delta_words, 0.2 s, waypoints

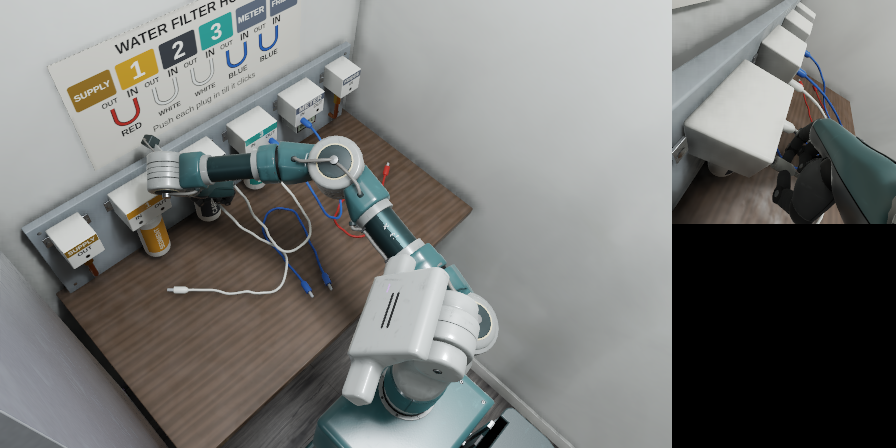R -192 968 696, -10 99 5, 78 4 63, 1, tips 16 36 105, 19 58 108, 7 45 62, -10 43 55, -22 42 51. Base. Camera 1916, 8 83 55, 100 -9 0

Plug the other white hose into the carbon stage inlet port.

R left 2 away 1 tipaway 1 tipright 1 close 1t502513493i503485491m500501499r500500500l500500499 B500500500
